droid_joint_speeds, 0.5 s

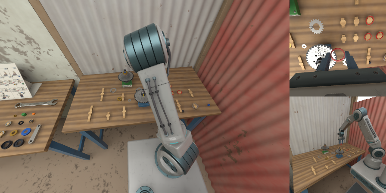R joints -37 30 -43 105 21 53 -16, 548 20 196, 2 -6 -100, 2 -100 6, 41. Torso joints 566. Base. Head -7 52. Camera -2 141 730, 61 -7 -79, -12 -99 0

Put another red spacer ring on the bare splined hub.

[-0.46, -0.10, -0.06, 0.32, -0.05, -0.20, 0.36, 0.73, 0.001, 0.000, 0.000, 0.000, 0.00, 0.00]
